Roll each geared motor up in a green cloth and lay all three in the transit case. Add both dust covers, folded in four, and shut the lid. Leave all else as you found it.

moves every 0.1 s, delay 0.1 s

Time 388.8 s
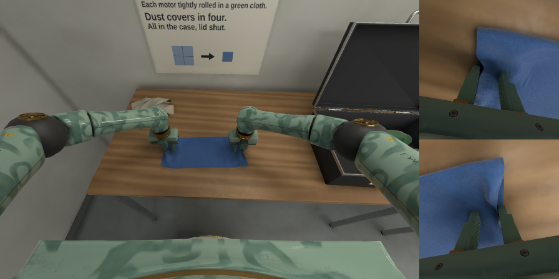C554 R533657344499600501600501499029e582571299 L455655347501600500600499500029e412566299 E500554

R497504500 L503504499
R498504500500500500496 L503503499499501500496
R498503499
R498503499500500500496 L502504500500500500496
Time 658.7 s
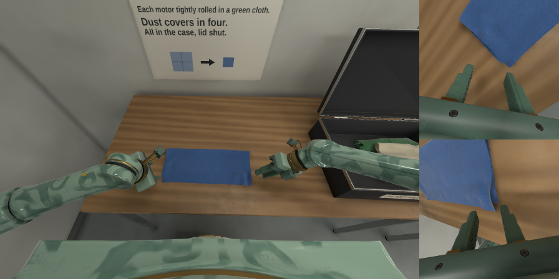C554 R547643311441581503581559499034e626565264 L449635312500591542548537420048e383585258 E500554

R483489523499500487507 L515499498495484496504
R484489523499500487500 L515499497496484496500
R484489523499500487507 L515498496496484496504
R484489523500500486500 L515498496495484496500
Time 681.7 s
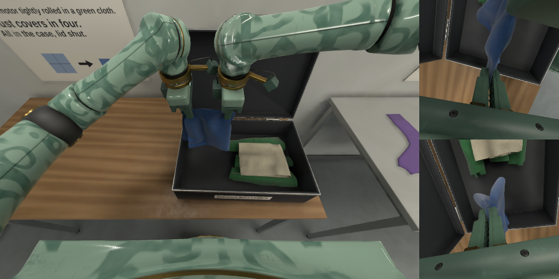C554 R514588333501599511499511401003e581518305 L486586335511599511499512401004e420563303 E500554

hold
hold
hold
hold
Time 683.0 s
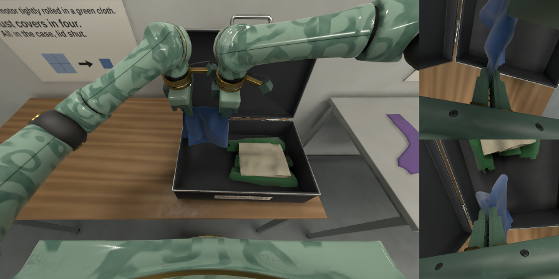C554 R512592340499598518497518402003e580521306 L485591342510598517496518402004e421566302 E500554

R499522517505500501500 L499523516506500501500
R499522517505500502500 L499523517506500501500
R499519513505500502500 L500520513505500501500
R500516510504500501500 L500516510504500501500
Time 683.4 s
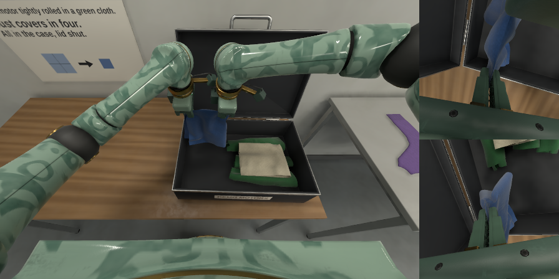C554 R512602347497597524497524403003e579529307 L484600349508597524496524403004e424574299 E500554

R500514508503500501500 L500514508503500501500
R500513508503500501500 L500514507503500501500
R501514508 L500514508
R501512507502500501500 L501512507502500501500e506509496
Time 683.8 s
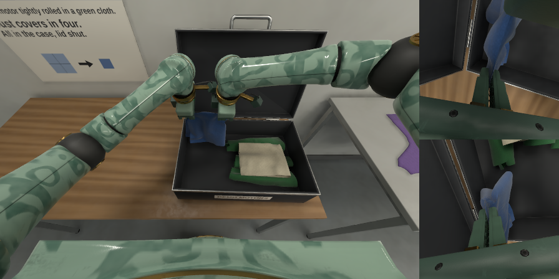C554 R512608351496596528497528404003e578534308 L484607353506596528496528404004e426579297 E500554

R500507504 L500507504
R500502501 L500502501502500500500
R500499500501500500500
hold
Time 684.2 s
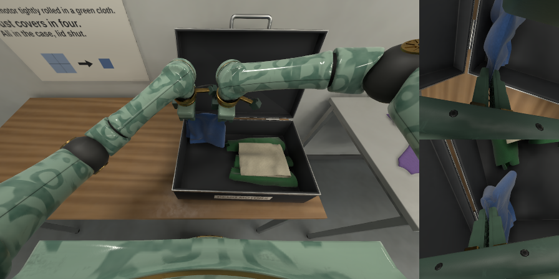C554 R512611352495595529496529404003e578537308 L484609355506595530496530405004e428581295 E500554

hold
hold
hold
R500499499
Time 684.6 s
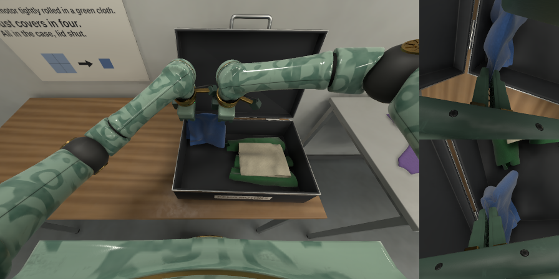C554 R512611352495595530497530405003e578537308 L484609355506595530496530405004e428581295 E500554

L501499499
hold
hold
hold
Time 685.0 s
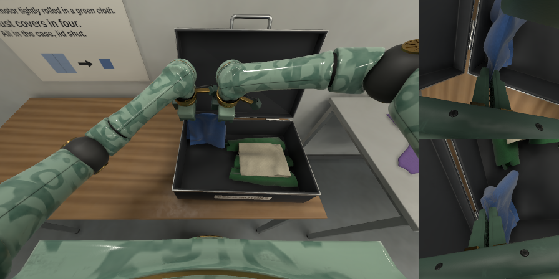C554 R512611352495595530497530405003e578537308 L485609355506595530496530405004e428581295 E500554

hold
hold
hold
hold
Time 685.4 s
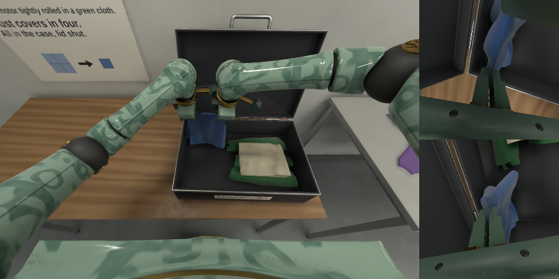C554 R512611352495595530497530405003e578537308 L485609355506595530496530405004e428581295 E500554

R500499499
hold
hold
hold
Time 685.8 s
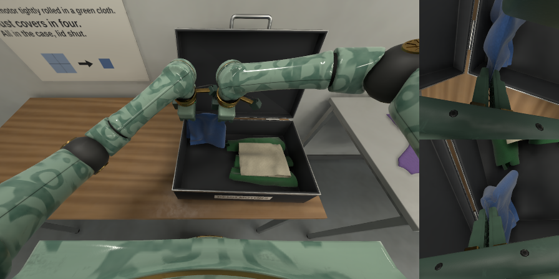C554 R512611352495595530497530405003e578536308 L485609355506595530496530405004e428581295 E500554

hold
R500504497 L499504497500499500500
R500508495 L499508495
R499510494500499500500 L499510494
R499509493 L499509493
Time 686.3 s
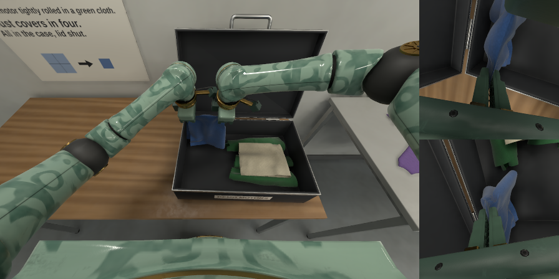C554 R512612351495595530497530405003e578537308 L484611354506595529497530405004e427582295 E500554

R499508487 L499508487
R500506482 L499506482
R500504480 L500504479
R500504479 L499504479
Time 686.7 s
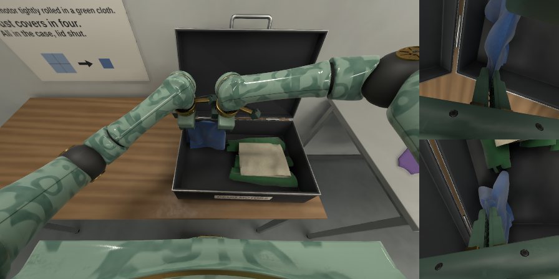C554 R511616346494595530498530405003e579539307 L484615349506595530497530405004e425585292 E500554

R499505479 L499505480499500500500
R499507479 L500507479
R499508480 L500508479
R500508480 L499508480
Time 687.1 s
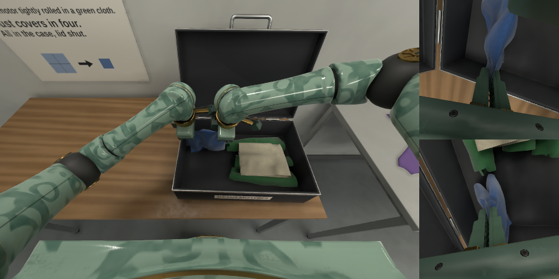C554 R511618337494595530497530405003e580539307 L484617340506595529497529404004e422588288 E500554

R500508483 L499508483
R500509486499500499500 L500508486499500500500
R499509488 L500508489
R499508489499500500500 L500509489499500500500
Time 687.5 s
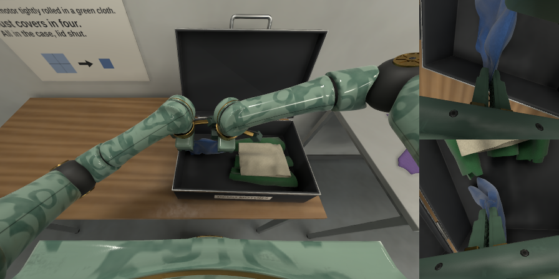C554 R511622330495595529498529404003e580541307 L484621333506596529497529404004e419591285 E500554

R500508489 L500509489
R500508490499501500500 L500507490499500500500e500506492
R500505493 L500504493
R500501498500500500500 L500501497
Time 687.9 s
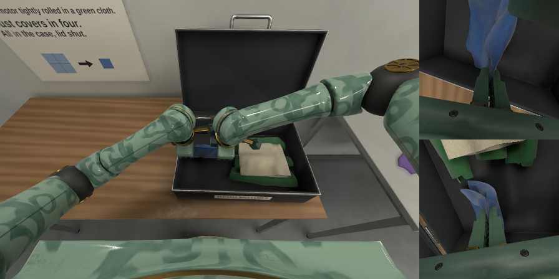C554 R511626326495596528497528404003e580544307 L483625329506596527498527404004e418593282 E500554

hold
hold
R500507493498500500500 L500507493498501501500
R499514487495500501500 L499514486496501501500
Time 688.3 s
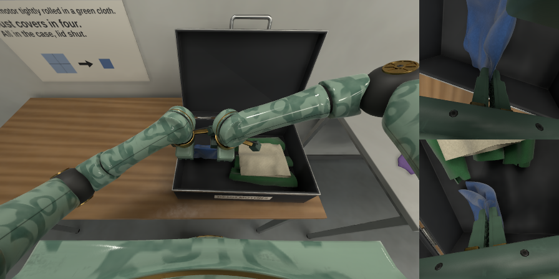C554 R511627325495596528497528404003e580544307 L483625328506596527498527404004e418594281 E500554

R499517484494501501500 L499517483495500500500
R499517484494501501500 L499516483494500500500
R499516484494500500500 L499515484494500500500
R500515485494500500500 L500515485494500500500
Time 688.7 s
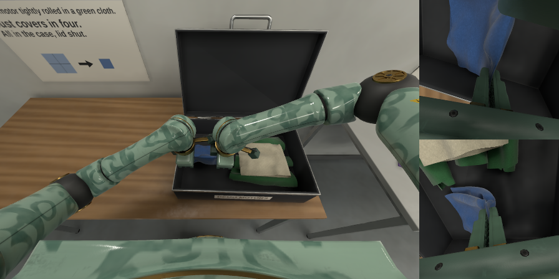C554 R511633319494598520496520402003e579549306 L483632322505598520497520402004e418596278 E500554

R500515485494500500500 L500515486494501501500
R500515486494500501500 L500514486494501501500
R500513489495500501500 L500512488495500500500
R500510492496500500500 L499510491496500500500
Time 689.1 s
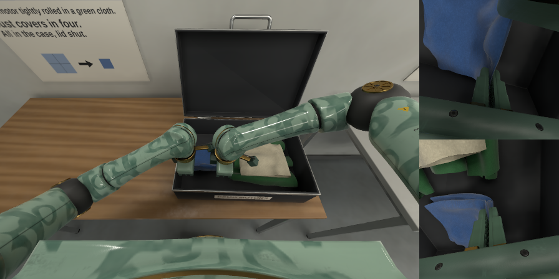C554 R510640313494599511497511401003e579553306 L483639316505599511496511401004e418598276 E500554

R499508493496500500500 L499509493496500500500
R499508493497500500500 L500508493496500500500
R500505495498500500500 L500504495
L500501498
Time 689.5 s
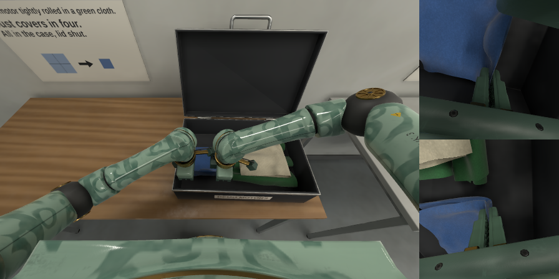C554 R510644310494600506497506400003e578556305 L483643312505600505496506400004e418599274 E500554

hold
hold
hold
R500502499 L500501498
R500504497 L500504497
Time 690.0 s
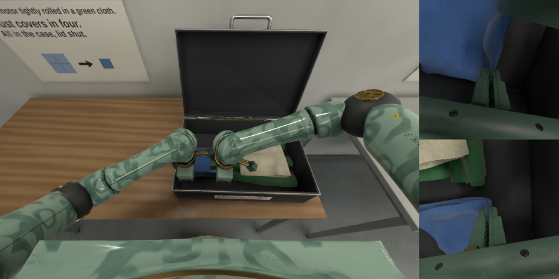C554 R510645309494600505497505400003e578557305 L483643312505600505496505400004e418599274 E500554

R499505496 L500505496
R499504496 L500505497
R500504497 L500504497
hold
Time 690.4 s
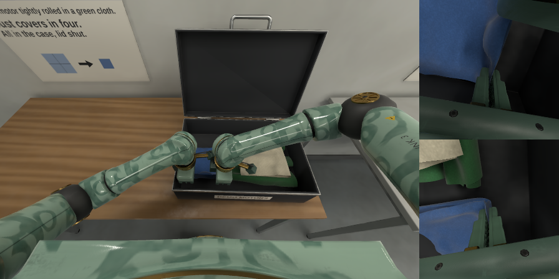C554 R510647308494600505497505400003e578558305 L483645311505600505496505400004e417600273 E500554

hold
L500500499499499499500
hold
L500500500500500500500
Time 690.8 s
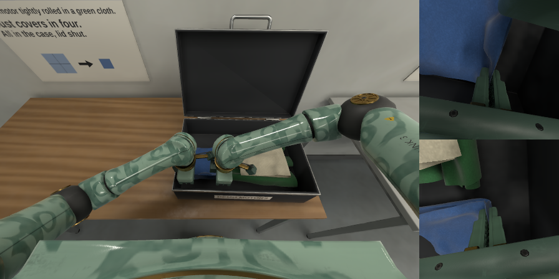C554 R510647308494600505497505400003e578559304 L483646310505600504497505400004e417600273 E500554

hold
hold
hold
R500500496501500499512 L500499496500500500511
R500500493501500499526e497498502 L499499493500501500525
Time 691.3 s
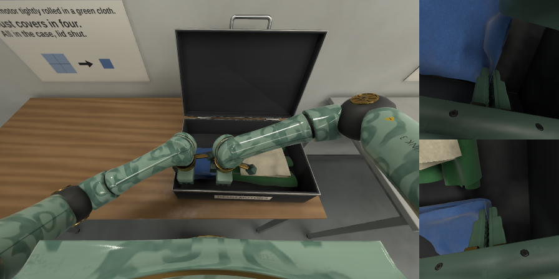C554 R510647308494600505497505400003e578559304 L483646311505600505497505400004e417600273 E500554

R500500492500500500500e498498501 L499500492
R500500492500500500510 L500500492500500500511
R500500492 L500499492
R500500492 L500499493
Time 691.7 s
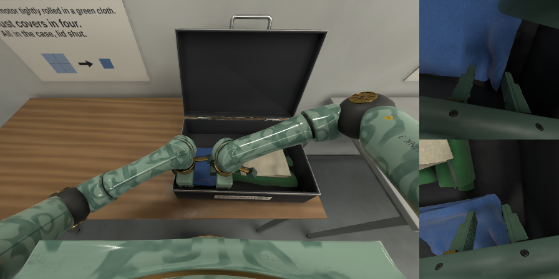C554 R510647305495600506497506400039e577558305 L483646308505600505496505400040e416600271 E500554

R499499494 L500499494
R500499496 L499499496
R500498496 L499499496
R500497496 L500498496
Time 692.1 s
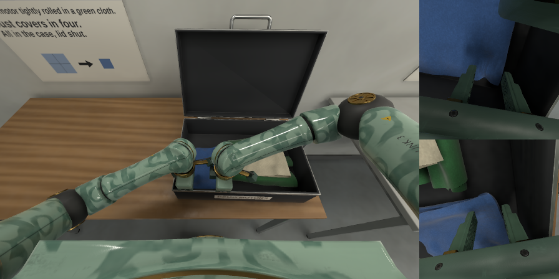C554 R510647302495600506497506400039e577558305 L483646305505600505497505400040e415600270 E500554

R500491498 L500491497e501501501
R500484499 L500483499e501498505
R500479499 L501479501
R500478500 L500479501
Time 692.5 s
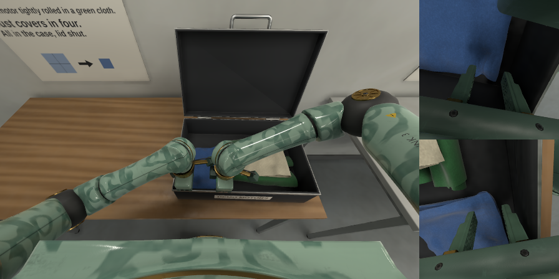C554 R510643301495600506497506400039e577556305 L483642304505600505497505400040e415600271 E500554

R500475500 L500475501501500500500
R500471501501500500500 L500470501502500500500
R500468502502500500500 L500468502
R499470501502500500500 L500471501501500501500
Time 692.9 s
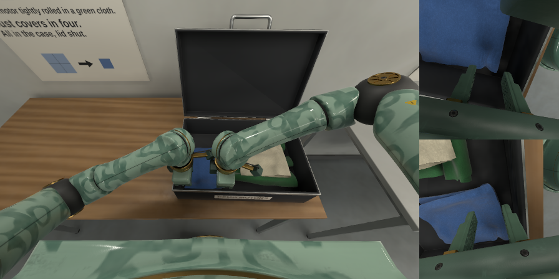C554 R510632302494600507497507400039e579548307 L483631305506600507496507400040e414595277 E500554

R500481500 L500482501
L500493500
hold
hold
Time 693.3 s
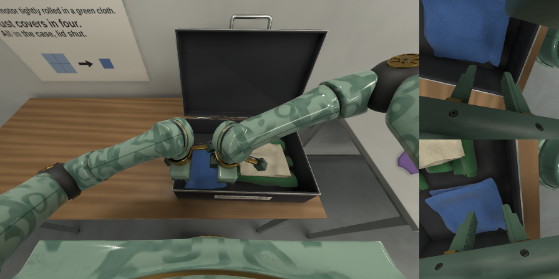C554 R510624302494599509497509400039e580541307 L483623305505600508496508400040e413590283 E500554

R505490511504500499500 L489496501e491499496
R511479521508500498500 L479491501e481495494
R513475525509501498500 L474489501e477492494
R513476524509501498500 L474490501
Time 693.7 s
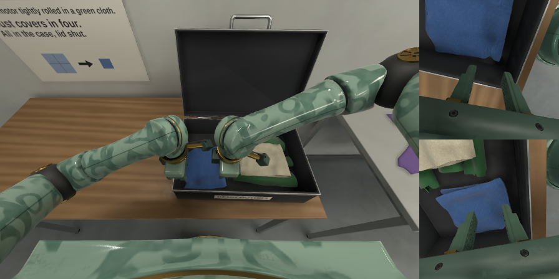C554 R512620307496599514497514401039e581538307 L478621305505600508496508400040e409589282 E500554

R513476525509500498500 L474490502500500500500
R513475525510500498497 L475490502
R514475525510501498500 L474490501
R514475525510501498500 L474490501
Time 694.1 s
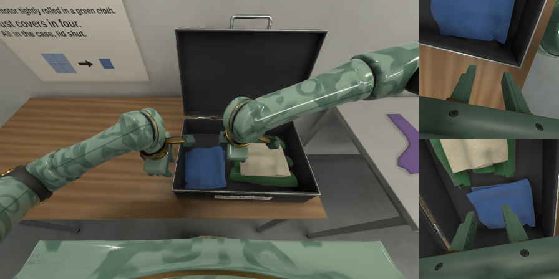C554 R518610318498596528497528404036e586530305 L467617306505600508496508400040e399585279 E500554

R514475525509500498500 L476491502501500500500e482493489
R513475525509500498500 L478493503503500501500e485496487
R510472527509500499500 L478494503504500501500
R506470529508500499500 L479494504504499501500
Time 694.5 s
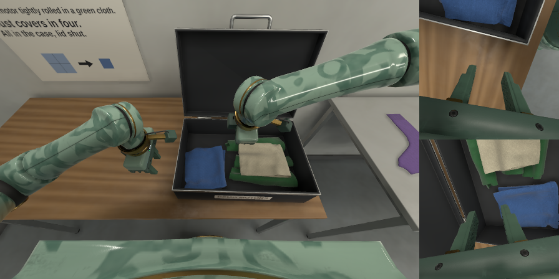C554 R524599328501591540497540409036e591523302 L457613307505599510496511401040e391581274 E500554

R504469530507500499500 L479494504504499501500
R503468531507501500500 L478494503504500501500
R504468530506501500500 L478494503504500501500
R504468530506500500500 L478494503503500501500
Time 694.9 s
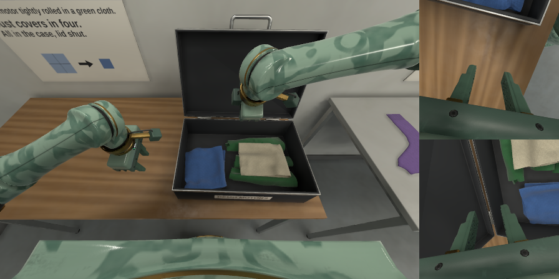C554 R526586341502587550497550413036e593518300 L447610309504599516497517401040e384578268 E500554

R504468530507500500500 L479494504504500501500e488495485
R504469530507500500500 L479494504504499501500e489496485
R505468530507500500500 L478494503504499501500e488493484
R504467530507500500497 L480494503504500501500e489491485
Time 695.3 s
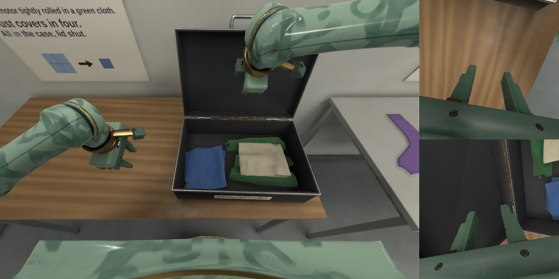C554 R528573354502582557497558418036e594514299 L438608310502598522497522402040e378576261 E500554

R504468530507500499500 L487496502e494494491
R504468530507500499500
R504469530507500500500
R504468529508500500500
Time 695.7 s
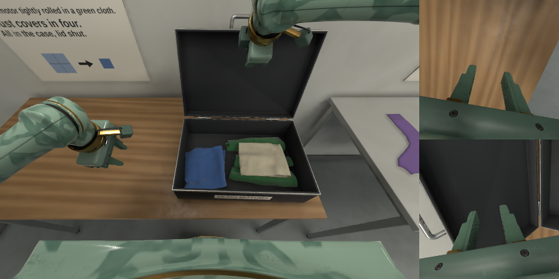C554 R530559368503576565498565424033e592511298 L433606311502597525497525403040e375573257 E500554

R504468529508500500500
R504468529507500500500
R504468530507500500500
R504470527507500500500
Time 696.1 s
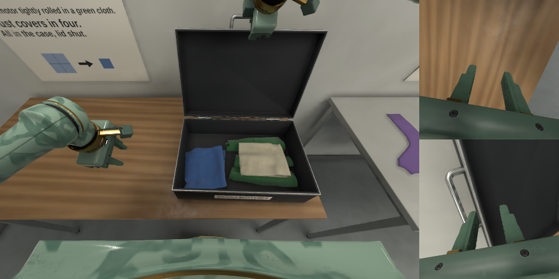C554 R531546381503569572498572431033e589510299 L433606311501597525497525403040e375573257 E500554

R503481517
R501493505502500500500
hold
hold
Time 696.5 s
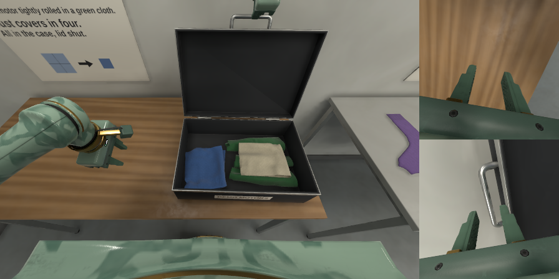C554 R532538389503565576498576435033e586509300 L433606311501597525497525403040e375573257 E500554

R500504504501500500494
R500508509
R501510511500500500493
R501509510
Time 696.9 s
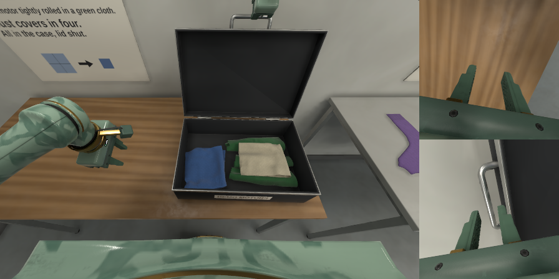C554 R532539390503564577498577436027e586511301 L433606311501597525497525403040e375573257 E500554

R501509509
R500508509
R500508510
R501508511
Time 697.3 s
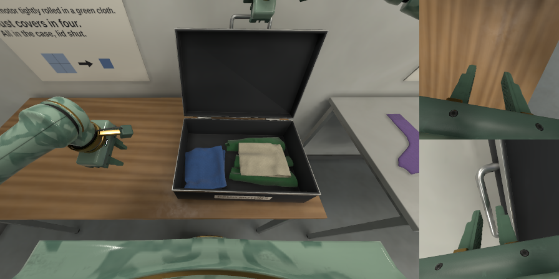C554 R533543395503564577498577436022e583514303 L433606311501597525497525403040e375573257 E500554

R500508510e494502502
R500508509e494502502
R501504505e497504502
Re499504502
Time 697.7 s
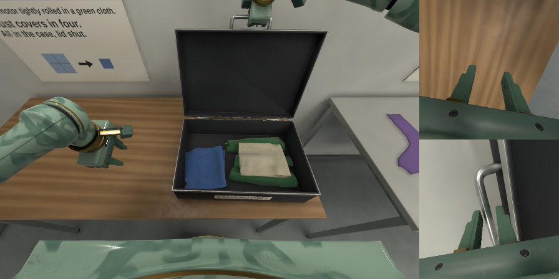C554 R533547400503564577498577436022e581516304 L433606311501597525497525403040e375573257 E500554

R500499500
hold
R500500499500500500494
R500500499
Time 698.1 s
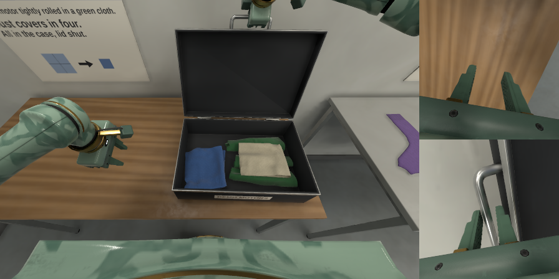C554 R533548400503564577498577436022e580517304 L433606311501597525497525403040e375573257 E500554

R500499499500500500494
R500499499
hold
R500500499500500500500
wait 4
R500500496
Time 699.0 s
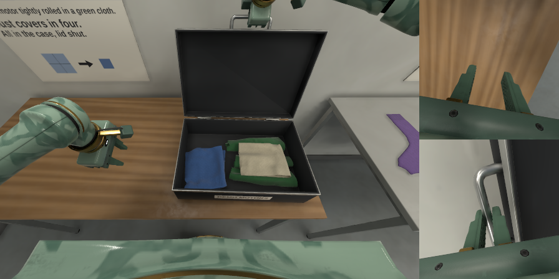C554 R533548400503564577498577436012e580517304 L433606311501597525497525403040e375573257 E500554

R500499492
R500498488
R500497485
R499497482498500500500
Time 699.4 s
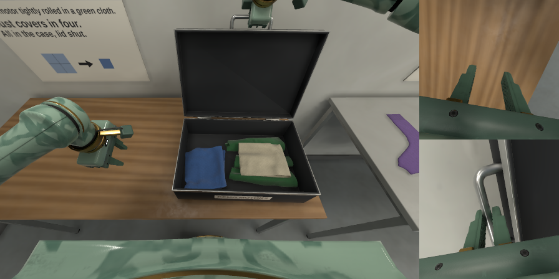C554 R533547397503564577497577436012e582516304 L433606311501597525497525403040e375573257 E500554

R499497479
R499497475
R499497474e513489491
R499498473
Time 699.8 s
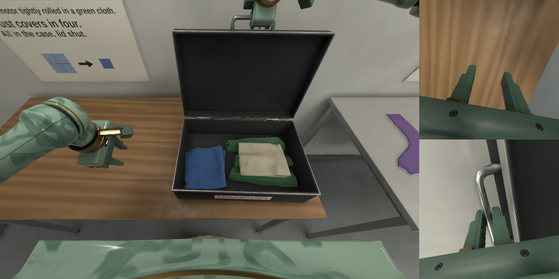C554 R532544388503564577497577436012e587513301 L433607311501597525497525403040e375573257 E500554

R499499473498499500500
R499500473
R499501474
R499501474
